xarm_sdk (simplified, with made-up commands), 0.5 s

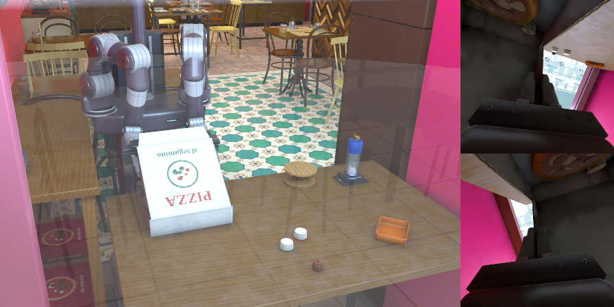R 440 -105 942, 96 -4 -28, 7 99 10, 9. L 443 142 947, 96 1 -28, -5 99 -10, 16. Base. Camera 1843 -315 1610, -86 32 -40, 34 94 1
right.set_servo_cartesian([439.9, -105.1, 942.2, 160.4, 72.6, 157.2])
right.set_gripper_position(80)
left.set_servo_cartesian([443.1, 142.5, 946.5, -160.1, 72.4, -158.3])
left.set_gripper_position(142)
base.move(0.0, 0.0, 0.0)

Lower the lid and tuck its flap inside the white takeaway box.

right.set_servo_cartesian([438.1, -105.2, 938.2, 163.1, 70.2, 160.0])
right.set_gripper_position(323)
left.set_servo_cartesian([442.7, 141.1, 943.8, -163.7, 70.5, -161.8])
left.set_gripper_position(323)
